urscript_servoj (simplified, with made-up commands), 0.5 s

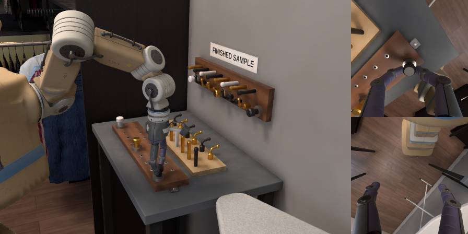R joints 161 5 -117 89 -77 68 75, 324 -123 1105, 0 0 -100, 0 100 0, 126, tips 0 -74 146, 0 74 147. L joints 142 -18 125 116 55 34 -73, 351 379 918, -1 0 -100, 35 -94 0, 21, tips 0 18 145, 0 -19 146. Torso joints 381. Base. Camera 919 -323 1423, -55 75 -36, 81 59 1
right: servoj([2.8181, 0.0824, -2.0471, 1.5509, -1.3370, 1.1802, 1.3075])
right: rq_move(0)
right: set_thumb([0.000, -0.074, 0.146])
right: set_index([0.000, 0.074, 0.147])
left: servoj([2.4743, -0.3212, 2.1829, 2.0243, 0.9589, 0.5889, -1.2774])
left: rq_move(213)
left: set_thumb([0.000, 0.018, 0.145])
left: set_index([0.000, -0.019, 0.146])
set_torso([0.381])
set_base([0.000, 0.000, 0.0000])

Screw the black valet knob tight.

right: servoj([2.8192, 0.0811, -2.0491, 1.5490, -1.3372, 1.1818, 1.3054])
left: servoj([2.4666, -0.3239, 2.1666, 2.0199, 0.9768, 0.5852, -2.3698])
left: rq_move(243)
left: set_thumb([0.000, -0.001, 0.137])
left: set_index([0.000, 0.011, 0.132])
set_base([0.000, 0.000, -0.0004])
